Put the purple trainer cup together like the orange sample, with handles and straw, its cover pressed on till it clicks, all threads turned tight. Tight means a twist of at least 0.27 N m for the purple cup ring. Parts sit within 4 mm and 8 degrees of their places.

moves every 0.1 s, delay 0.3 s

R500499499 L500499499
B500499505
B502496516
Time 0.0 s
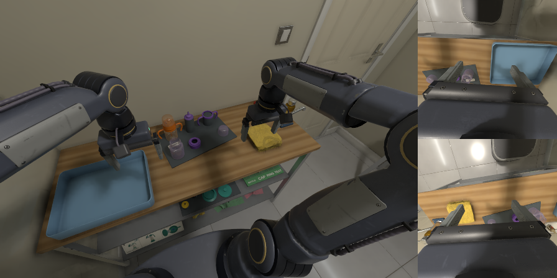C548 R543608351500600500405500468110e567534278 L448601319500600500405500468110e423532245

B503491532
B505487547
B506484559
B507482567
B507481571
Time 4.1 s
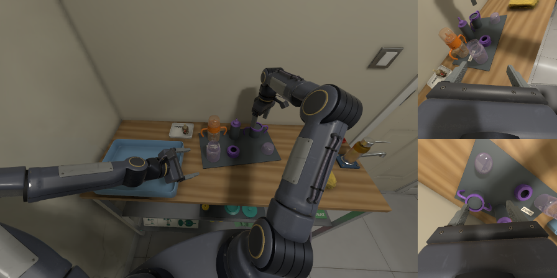C548 R560639402500600499428500431086e567558325 L484638344566552554542534416092e390563276

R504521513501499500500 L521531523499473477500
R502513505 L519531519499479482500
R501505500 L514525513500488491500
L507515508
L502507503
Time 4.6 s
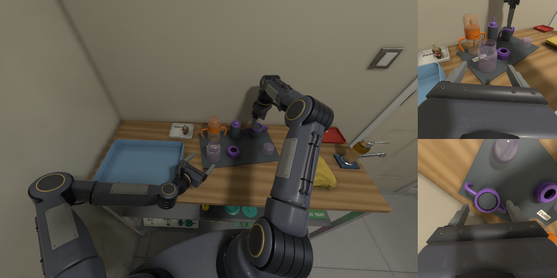C548 R564652413500600500432500427086e566573336 L494653356547528584587504450092e389612299

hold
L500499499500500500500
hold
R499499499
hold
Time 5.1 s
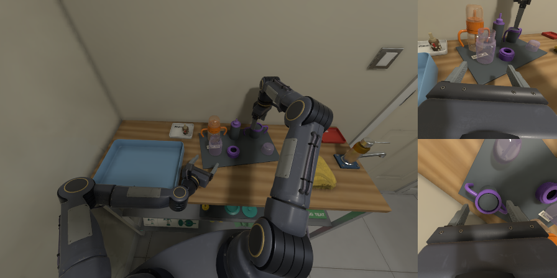C548 R564653413500600500432500427086e566574337 L497659359543526587590500456092e396627303

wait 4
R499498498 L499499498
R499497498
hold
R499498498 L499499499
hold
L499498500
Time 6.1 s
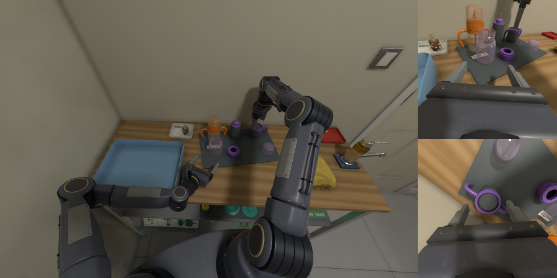C548 R564652413500600500432500427086e566574337 L497659359543526587590500456092e396627304

L501495507499502500500
L504490516498505501500
L506485525497508502500
L507482529496510502500
L506483526497508501500
L504488517498504501500
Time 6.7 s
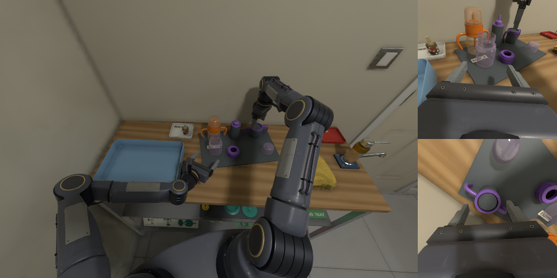C548 R564652413500600500432500427086e566574337 L499656364546528584587500451092e396623304

L502493508
hold
hold
hold
hold
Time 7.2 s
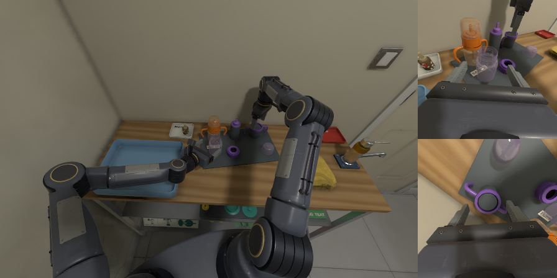C548 R564652413500600500432500427086e566573337 L501650374553533578583500444092e398609306

hold
R499499499500491500500
R499499499500482500497
R499499498500473500500
R499498498500466500500
R499498498500464500500
R499499499500466500500
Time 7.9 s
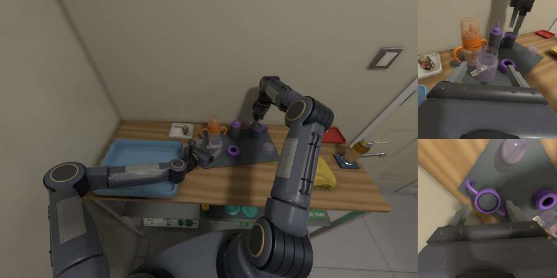C548 R564652413500600500446500416086e567574337 L501650374553533578583500444092e398609306

R499499498500474500500
R499499498501482500500
R499499498501492500500
hold
hold
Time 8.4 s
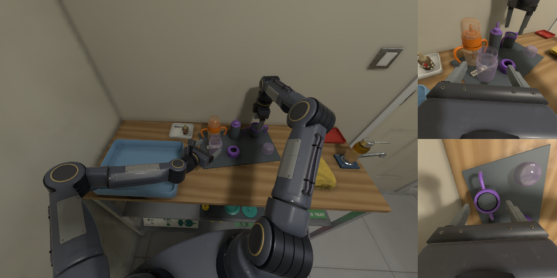C548 R564652413500600500499500400083e568575337 L501650374553533578583500444092e398609306

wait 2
R499505499500493499500 L503508504
R499512499500487499500 L507516511
R499516499500490500500 L512520517
R500513499500496500500 L514518519
R500507499 L512512516
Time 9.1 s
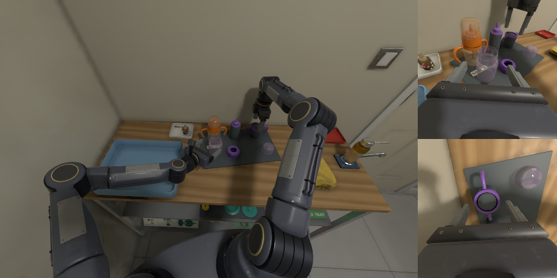C548 R563653413500600500507500400083e569575337 L501651375553533578583500444092e399610307

R500501499500500500481 L508507512500500500469
R500499498 L504502505
L501500502
hold
R499499499
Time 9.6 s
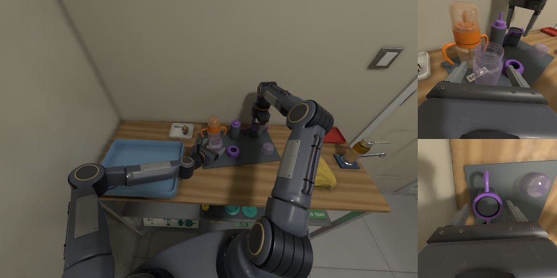C548 R563659413500600500517500401083e569578338 L508660384553533578583500443092e406618311

hold
hold
hold
hold
R499487498e501500499
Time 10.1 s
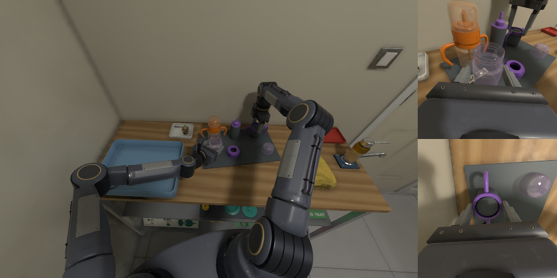C548 R563659413500600500517500401066e569578338 L508660385553533578583500444067e407618311

R498474498500501500500
R497458497500504500500
R495449496500507500500
R491445495500510500500
R486446492500512500500
R480449489500513500500
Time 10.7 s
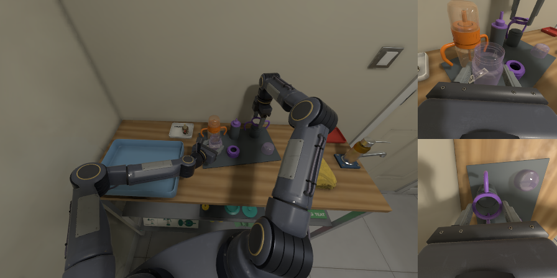C548 R563646412500600500513500401066e569574336 L508659385553533578583500444067e407617311

R474451485500514500500
R466458481500515500500
R461468478500515499500
R455479475500516500500
R452488473500516500500
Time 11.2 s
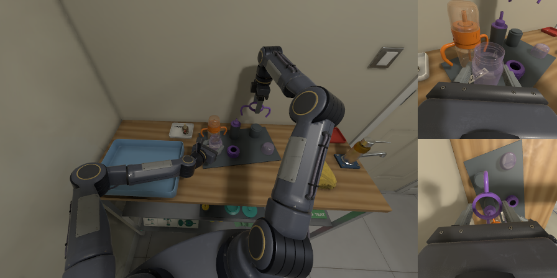C548 R553619407500600500489500401066e564562330 L508659385553533578583500444067e407617311

R451497473500515500500
R451504474500514500500
R453512474500514500500
R456521475500514501500
R462532479500512501500e492501504
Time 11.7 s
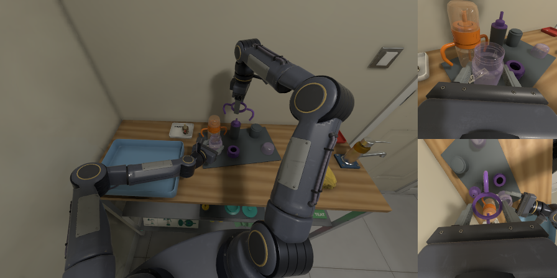C548 R528612395501600500462501408066e557551322 L508659385553533578583500444067e407617311

R469540483500511500500
R480546489499508500500
R490547493500504500500
R496538496
R499526498
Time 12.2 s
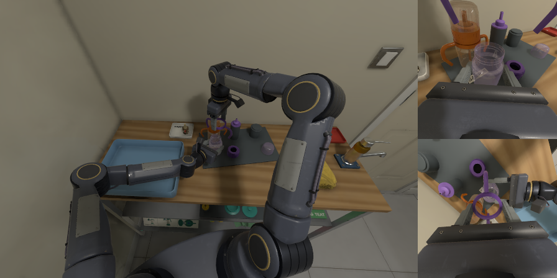C548 R508628384501600500442500419066e552549321 L508659385553533578583500444067e407617311

R500513499500500501500
hold
hold
hold
hold
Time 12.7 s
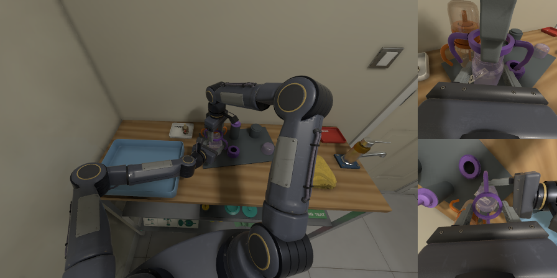C548 R507644383500600500440500420066e550553325 L508659385553533578583500444067e407617311

R500504500
R500510500
R500517499
R499520499
R500518499
R500512499
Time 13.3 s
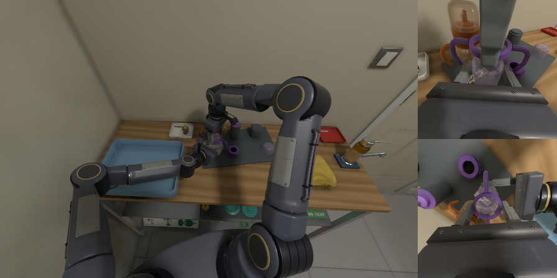C548 R507647383500600500440500420066e550554326 L508659385553533578583500444067e407617311

R500506498
hold
hold
hold
R499499499500500500512
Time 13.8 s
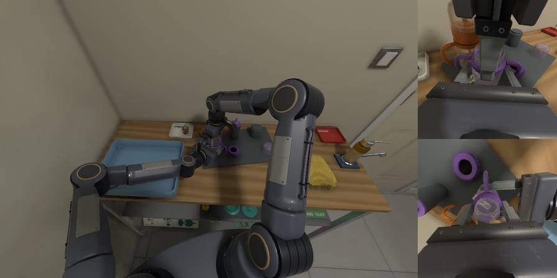C548 R507654383500600500440500420066e549556329 L508659385553533578583500444067e407617311

hold
hold
R500499499
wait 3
R500488499
R501476500500501500500
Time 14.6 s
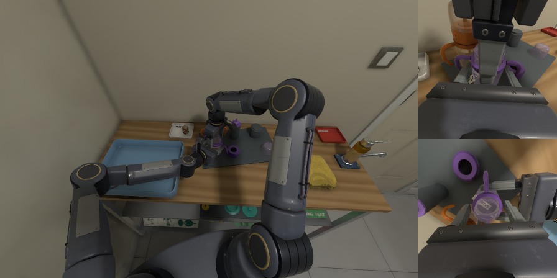C548 R507654383500600500440500420078e549556329 L508659385553533578583500444067e407617311

R505465504500502500500
R512461511500503500474
R522468520500504500500
R530479527500504500500
R534489532500504499500
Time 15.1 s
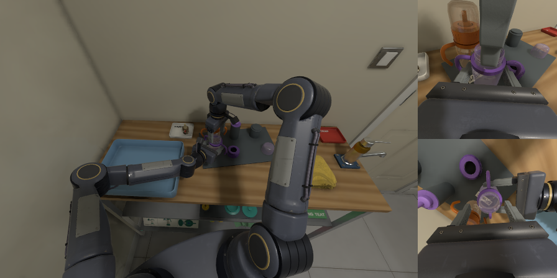C548 R509643385500600500439500421078e550554326 L508659385553533578583500444067e407617311

R536495534500504499500
R535500532501503500500
R532502529501502500500
R524504521
R515505513
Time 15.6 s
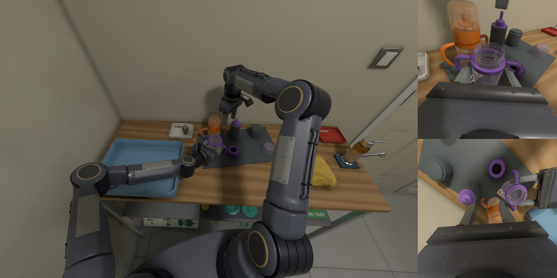C548 R525635401500600499433499426052e553557329 L508659385553533578583500444067e407617311

R506502505
R502500501
hold
hold
hold
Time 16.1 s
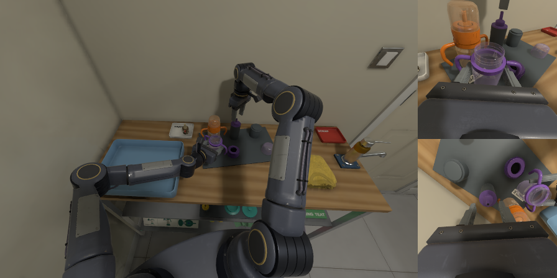C548 R534637409500600500432500427052e554564334 L508659385553533578583500444067e407617311

R498510498
R498521498
R499523498
R500516498500501500469
R499509498
R499503498
hold
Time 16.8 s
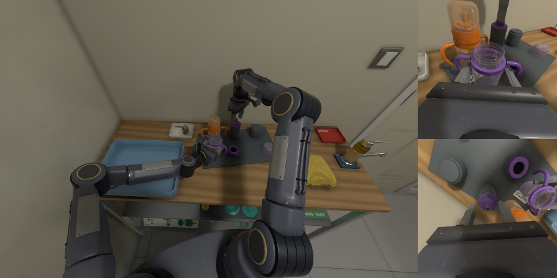C548 R534644409500600500432500427052e554566336 L508659385553533578583500444067e407617311

hold
hold
hold
hold
hold
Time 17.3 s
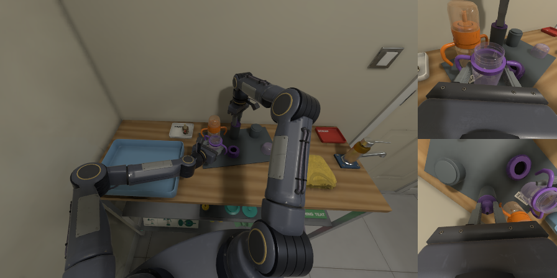C548 R534647409500600500432500427025e554567336 L508659385553533578583500444067e407617311

R499488499501499500500
R499475499501497500500e502496497
R499460499500492500500
R500452498500487500500
R498445497500482500500
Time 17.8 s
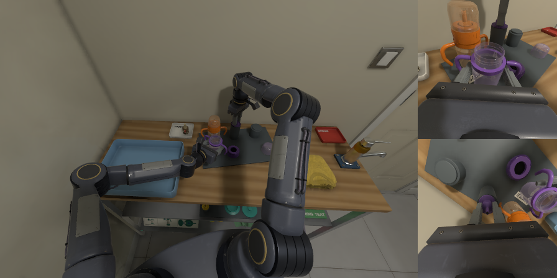C548 R534645409500600500432500427023e554566335 L508659385553533578583500444067e407617311

R495448494500479500500
R484460484500477500500
R472475473500476500500
R464488465500475499500
R461496462500475500500
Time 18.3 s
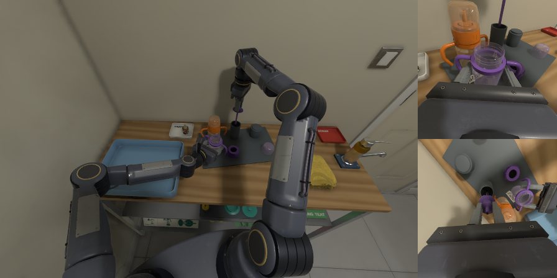C548 R533621408500600500453500412022e554561332 L508659385553533578583500444067e407617311

R460500461499476500500
R462504463499477500500
R471520472500478500500
R482538482500480500500
R493548492500485500500
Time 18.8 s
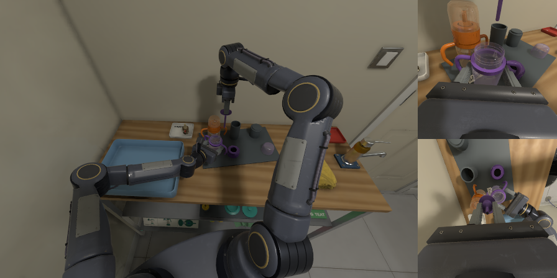C548 R515614391500600500497500400022e553551323 L508659385553533578583500444067e407617311

R498547497500490501500
R500537498
R500524498500499500500e502510510
R500512499
hold
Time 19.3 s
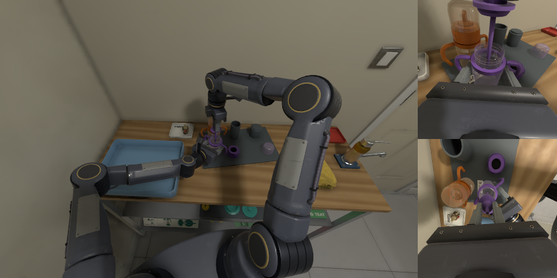C548 R507633383500600500528500404022e554552324 L508659385553533578583500444067e407617311

R500499499
hold
hold
hold
R500504499
R500509499
